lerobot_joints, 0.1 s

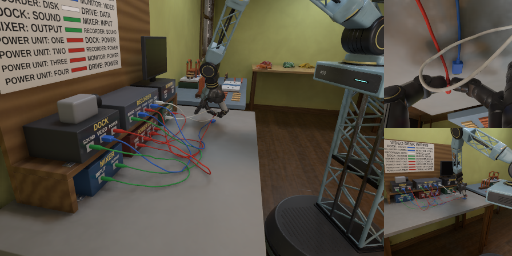R joints -8 57 -32 111 11 26 24, 572 -274 49, -22 -33 -92, 69 -72 9, 4, tips 0 -14 158, 30 107 171, 0 13 160, -30 105 172. Torso joints 583. Camera 847 884 421, -12 -93 -35, -99 12 2
{"j1.pos": -8.2, "j2.pos": 56.8, "j3.pos": -32.4, "j4.pos": 110.9, "j5.pos": 11.2, "j6.pos": 26.0, "j7.pos": 23.6, "grip.pos": 3, "thumb_x.pos": 0.0, "thumb_y.pos": -14.2, "thumb_z.pos": 158.4, "index_x.pos": 30.3, "index_y.pos": 107.0, "index_z.pos": 171.0, "middle_x.pos": 0.0, "middle_y.pos": 13.2, "middle_z.pos": 160.2, "ring_x.pos": -30.3, "ring_y.pos": 105.2, "ring_z.pos": 172.2, "t1.pos": 582.8}

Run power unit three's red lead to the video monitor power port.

{"j1.pos": -5.0, "j2.pos": 56.0, "j3.pos": -32.2, "j4.pos": 111.8, "j5.pos": 9.4, "j6.pos": 23.4, "j7.pos": 19.9, "grip.pos": 0, "thumb_x.pos": 0.0, "thumb_y.pos": -0.2, "thumb_z.pos": 149.4, "index_x.pos": 30.3, "index_y.pos": 108.0, "index_z.pos": 170.0, "middle_x.pos": 0.0, "middle_y.pos": -8.8, "middle_z.pos": 146.2, "ring_x.pos": -30.3, "ring_y.pos": 107.8, "ring_z.pos": 170.4, "t1.pos": 582.9}
